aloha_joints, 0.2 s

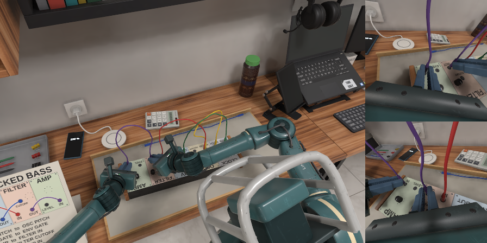R joints 100 9 -101 102 -140 56 80, 511 134 98, 69 48 -55, 57 -82 0, 8. L joints 109 76 -116 127 -140 30 56, 511 232 96, 80 -38 -46, -43 -90 -1, 8. Torso joints 192. Base. Camera -104 229 919, 66 -23 -71, -32 -95 0
[1.895, 1.330, -2.021, 2.223, -2.442, 0.528, 0.979, 0.08, 1.738, 0.163, -1.756, 1.785, -2.440, 0.986, 1.403, 0.08, 0.192, 0.000, 0.000, 0.000]

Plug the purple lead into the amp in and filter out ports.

[1.867, 1.318, -2.027, 2.210, -2.449, 0.523, 0.986, 0.00, 1.721, 0.152, -1.768, 1.764, -2.421, 0.979, 1.387, 0.00, 0.191, 0.000, 0.000, 0.000]
